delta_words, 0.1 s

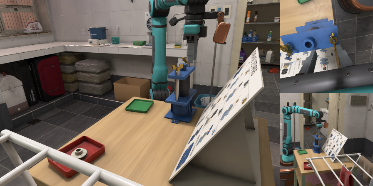R 191 147 717, 0 100 0, 44 0 90, 50. Camera 1170, -2 36 93, 100 5 0

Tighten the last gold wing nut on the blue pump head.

R away 2 tipaway 0
